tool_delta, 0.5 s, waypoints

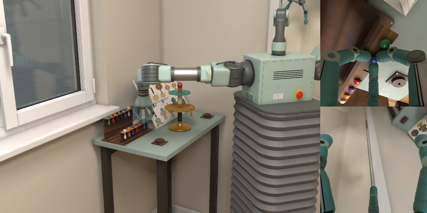R 648 114 1975, -10 91 41, -84 -30 46, 142, tips 0 -82 147, 71 41 147, -71 41 147. L -97 663 1987, 0 100 0, 88 0 48, 12, tips 0 13 133, 12 -7 133, -12 -7 133. Base. Camera 729, 0 28 96, 100 2 0

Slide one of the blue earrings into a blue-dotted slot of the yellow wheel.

R500501500 L490507493500500500488t500495496i492505493m508504493 B500500500
